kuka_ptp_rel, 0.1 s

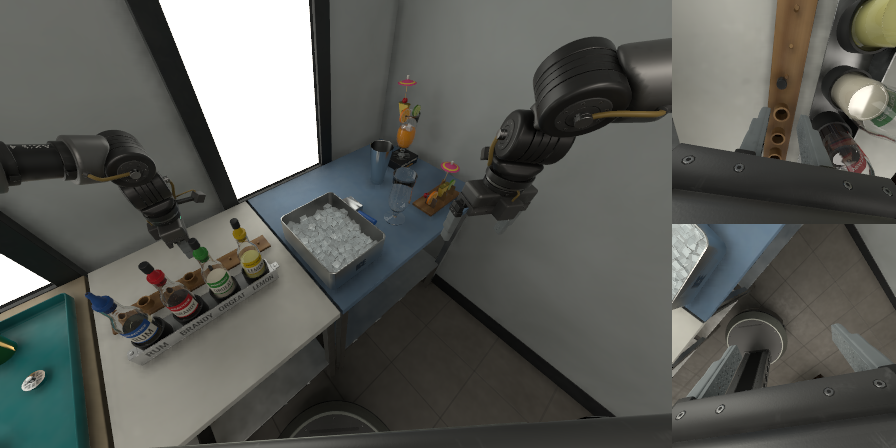R joints 126 44 -121 122 -73 19 159, 450 -310 281, 0 0 -100, 9 -100 0, 110. L joints 105 40 -127 91 -63 11 -100, 551 376 133, -1 0 -100, -86 -52 1, 34. Torso joints 773. Base. Camera 130 -4 668, 68 -4 -74, -5 -100 0

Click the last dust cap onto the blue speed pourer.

R: PTP_REL {A1 0.42, A2 -0.04, A3 0.13, A4 -0.03, A5 -0.22, A6 0.47, A7 -0.01}
L: PTP_REL {A1 -1.87, A2 -0.13, A3 1.72, A4 -1.20, A5 -0.59, A6 -0.87, A7 -0.77}
SET_torso({t1 -3.3})
